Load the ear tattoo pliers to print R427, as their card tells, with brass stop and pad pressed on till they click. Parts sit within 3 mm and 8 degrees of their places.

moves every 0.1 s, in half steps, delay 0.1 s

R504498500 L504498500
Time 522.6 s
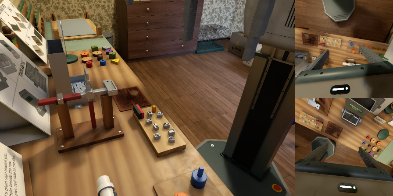C533 R476530449500600500434500575128e506451528 L536536351500600500566500425128e600481297

B502496500
B506484500
B511469500
B516456500
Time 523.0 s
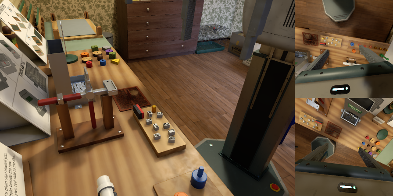C533 R472529451500600500434499575128e500451531 L532535353499600501566501425128e594481300

B520448500
B520447500
B518451500
R510492498 B514461500
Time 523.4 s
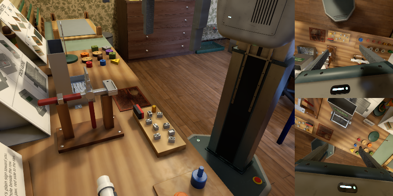C533 R449531464501600500434501575128e480451542 L509536366501600500566499425128e574481311

B509476500
hold
hold
hold
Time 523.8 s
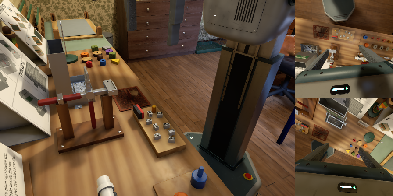C533 R444529466500600500434500575128e475451545 L505535368500600500566500425128e569481313

hold
hold
hold
hold
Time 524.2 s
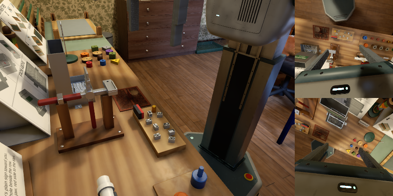C533 R444530466501600500434500575128e475451545 L504536368500600500566500425128e568481314

L505498498
hold
hold
hold
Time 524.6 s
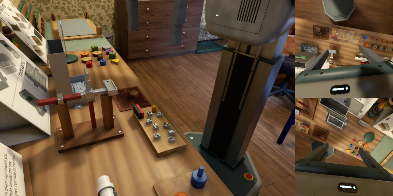C533 R445529466500600500434500575128e475451545 L505536368500600500566500425128e569481313

hold
hold
L505502498500496500460
L509506495500490500460
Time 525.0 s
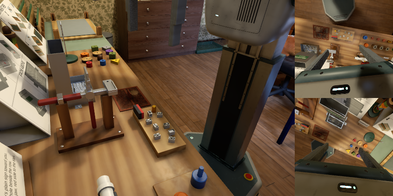C533 R444530466500600500434500575128e475451545 L505536368500600500567500426128e568481314

L510512493500482500460
L513520490500474500500
L515526487500466500500
L517530486500458500460
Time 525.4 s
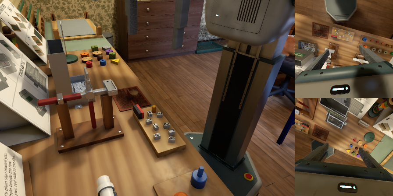C533 R444530466500600500434500575128e475451545 L506539367500600500575500434095e570483312

L518532484500454500460
L518532484499454502460
L518534484499454502470
L519532482500454500500
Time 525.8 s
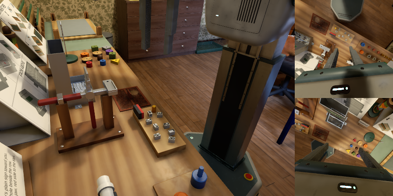C533 R444530466500600500434500575128e475451545 L508545364500600500590500457026e573485310

L518532484502454501500
L518532484502454501500
L518532484500452500500
L518530484500452500500e518508488
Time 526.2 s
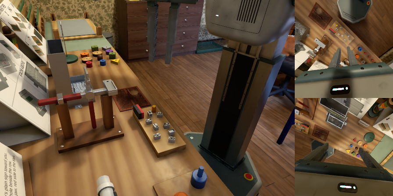C533 R444530466500600500434500575128e475451545 L510549362500600500598500478026e576487307

L517526486500452500500
L516524488500454500500
L516522488500454500500
L515522487500454500500
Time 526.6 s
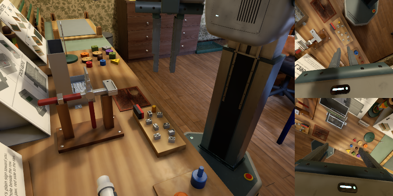C533 R444530466500600500434500575128e475452545 L513553360500600500600500504026e579488306

L515520487499454502500
L514522489499454502500
L514532489499456502500
L511546490500460500500
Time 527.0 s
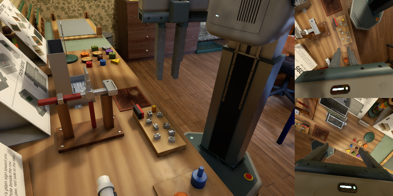C533 R444529466500600500434500575128e475451545 L514557358500600500596500529026e581490304

L510560493500472500500
L506566496500484500500
L504554500
L503538499
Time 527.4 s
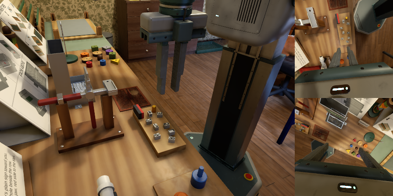C533 R444530466500600500434500575128e475452545 L515567357500600500591500540026e581495303

L502520501
L502510501
hold
L504502500
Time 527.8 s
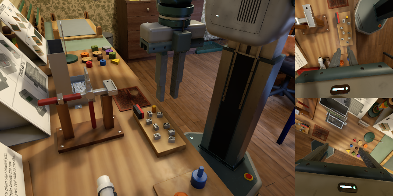C533 R444529466500600500434500575128e475452545 L515570357500600500591500540026e581497303

hold
hold
L503500499
hold
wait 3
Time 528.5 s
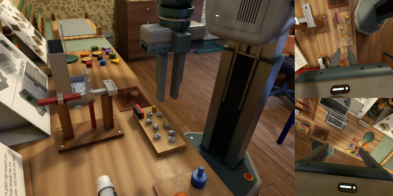C533 R444530466500600500434500575128e475452545 L515570357500600500591500540026e581497303

L506496501
hold
hold
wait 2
L501502503500490500496e497496501
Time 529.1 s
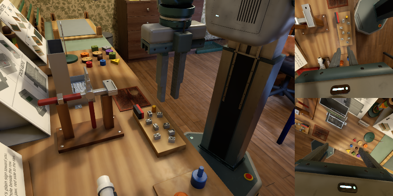C533 R444529466500600500434500575128e475452545 L515570357500600500591500540026e581497303

L499506506500478500500
L495512511500460500500
L493518516500442500500
L488526523500424500500
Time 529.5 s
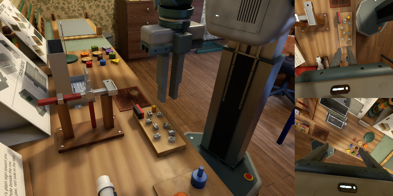C533 R444529466500600500434500575128e475451545 L515571358500600500586500552022e580497304

L486530527500410500500
L485532528500402500500
L485532528499398502500e468514517
L485532528499398502500
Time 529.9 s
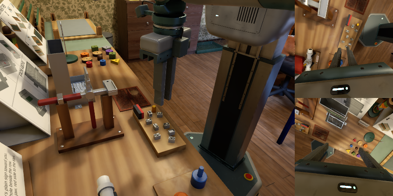C533 R444530466500600500434500575128e475452545 L512576362501600500552500585022e575500306

L485534528499398502500
L484536530500398500500
L485540528502398501500
L488558527502404501500
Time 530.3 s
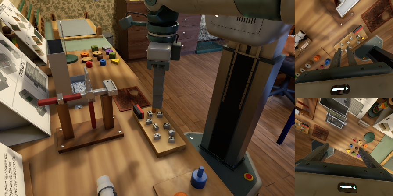C533 R444529466500600500434500575128e475452545 L509582367501600500492500600022e570503309

L489576524499416502500
L498586519499442502500
L505580513
L510560507
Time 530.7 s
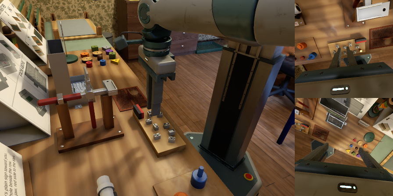C533 R444530466500600500434500575128e475452545 L508593370501600500458500591022e567512311

L512538503
L508520501
L506512501
hold
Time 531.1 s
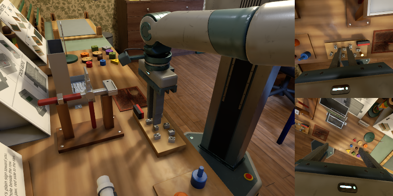C533 R444529466500600500434500575128e475452545 L509600371500600500455500589022e567515311

hold
hold
hold
L503510499500502500500e497500503
L502522501
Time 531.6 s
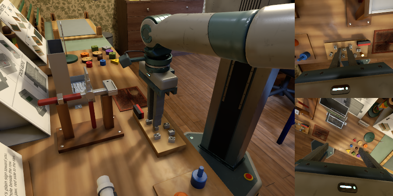C533 R444530466500600500434500575128e475452545 L509600371500600500455500589022e567516311

L502532501
L502534501
L502528501
L503518499
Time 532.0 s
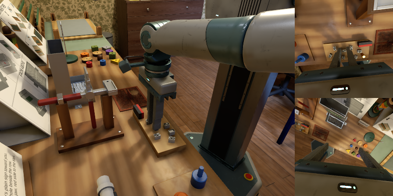C533 R444530466500600500434500575128e475451545 L509605371500600500456500590022e567518312

hold
hold
hold
L502498501500500500478
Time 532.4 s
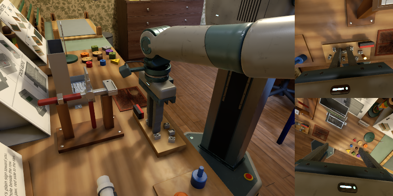C533 R444530466500600500434500575128e475451545 L509607370500600500456500590022e567519312

hold
hold
hold
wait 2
L503486499500502500500
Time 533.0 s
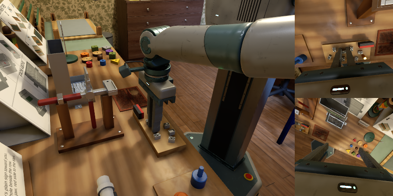C533 R444530466500600500434500575128e475451545 L509607371500600500456500590017e567519312

L503472499500504500500
L502446501500512500500
L500424500498522499500
L496406500496544500500
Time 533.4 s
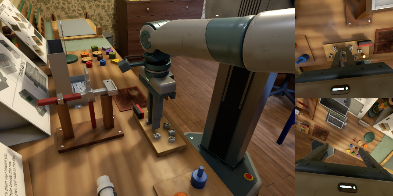C533 R444530466500600500434500575128e475451545 L509601371500600500461500592017e567515311

L494396499492564499500
L491398500492582499500
L489404500490590498500
L489414500489594500500e488432512
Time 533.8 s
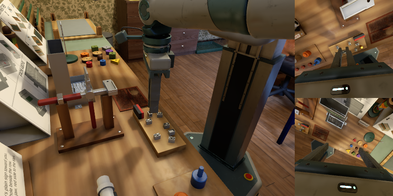C533 R444530466500600500434500575128e475451545 L507583370499600495505505600017e565504313

L487418499488596501500e490436513
L477424503489596504500e489444515
L461430509491596505500e486454518
L435438517491592505500
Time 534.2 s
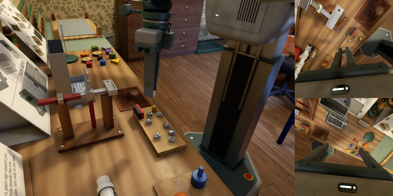C533 R444530466500600500434500575128e475451545 L502572371494599491554511584017e563494314

L411444524493590506500
L391454528493582506500
L384464529495574506500
L399484521497558507500
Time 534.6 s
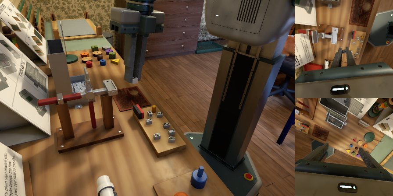C533 R444530466500600500434500575128e475451545 L488565375488599491581514556017e556491321

L424502508497544507500
L457514498
L481516494
L494512493501504503500
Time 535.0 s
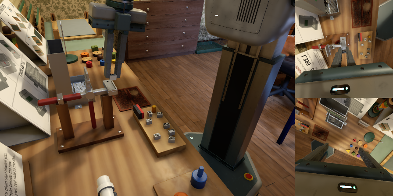C533 R444530466500600500434500575128e475451545 L478566375484599493590517540017e552493324

L500508496
hold
hold
hold
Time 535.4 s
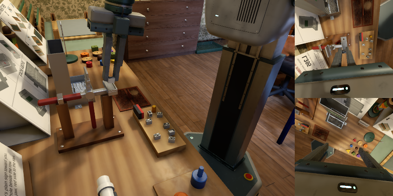C533 R444530466500600500434500575128e475451545 L477568375484598493590518539017e553494324

hold
L503510499
L503520497498500499500
L503524497
L503518497
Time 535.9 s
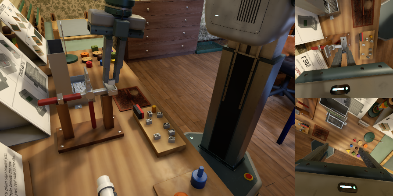C533 R444530466500600500434500575128e475451545 L477571375484598493590517539017e552495324

L506510501
L508506501
L508504501503500493500
L504504500507500485500
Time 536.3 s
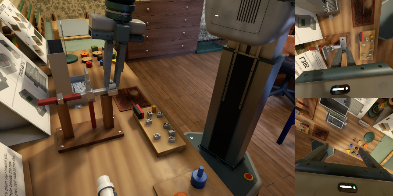C533 R444529466500600500434500575128e475451545 L478572375485599493590517539017e552496324

L503506497511500476500
L502506496512500473500
L502504496510500478500
hold
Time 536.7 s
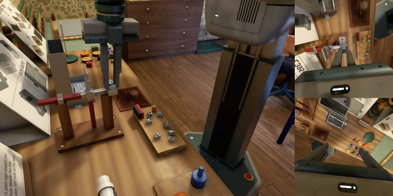C533 R444530466500600500434500575128e475451545 L478573374498600499592502540017e549498327

hold
L503500499
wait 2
L503500499500500500510
L503500499500500500509
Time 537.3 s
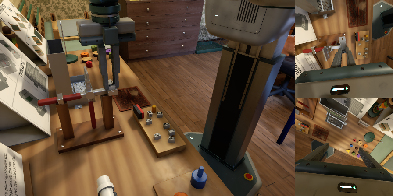C533 R444529466500600500434500575128e475451545 L478573374500600500592500540017e549498327

hold
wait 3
L502484501
L504470500
L515452505
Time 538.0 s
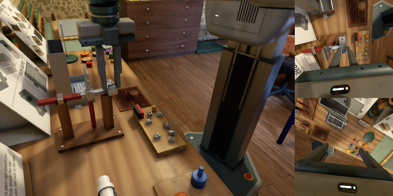C533 R444530466500600500434500575128e475451545 L478573374500600500592500540026e549498327

L533446508500502500500
L567466517500504500500
L597494524500506500500e538484464
L617526528500506500500e543502458
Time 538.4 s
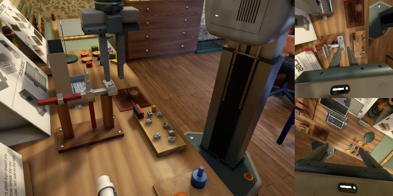C533 R444530466500600500434500575128e475451545 L483566376500600499592500539026e552494324

L619546529501506498500
L600574525501506498500
L575600518501506498500
L546620510
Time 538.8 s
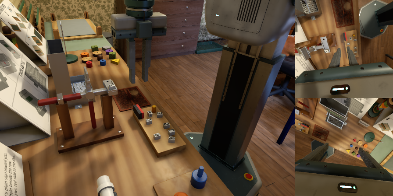C533 R444529466500600500434500575128e475451545 L501576380500600499594501535026e558498318

L526628505
L516616498
L511596494502502501500
L510566493
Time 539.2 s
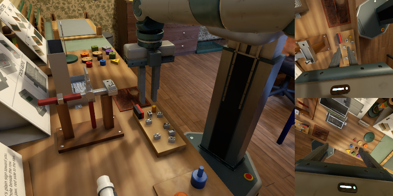C533 R444530466500600500434500575128e475451545 L504595380500600499594500534026e558510317

L507540494
L504520495
L502510496500500500500
hold
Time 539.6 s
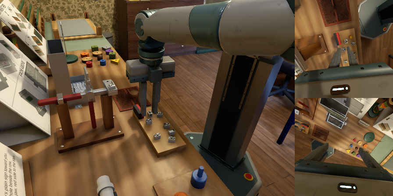C533 R444529466500600500434500575128e475451545 L505600380500600500594500534026e559514317

L503502499
hold
hold
hold
L503510499
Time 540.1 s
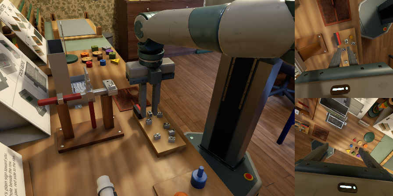C533 R444529466500600500434500575128e475451545 L505601379500600500594500534026e559514317

L501522498
L501532498
L500532500
L502524501
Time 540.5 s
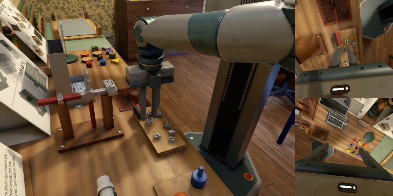C533 R444530466500600500434500575128e475451545 L505605379500600500594500534026e559517317

L502516501
L503508499
hold
hold
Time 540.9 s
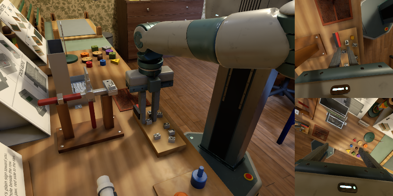C533 R444530466500600500434500575128e475451545 L505607379500600500594500534026e559518318

L503498499499500502474
hold
hold
L502498501500500500500
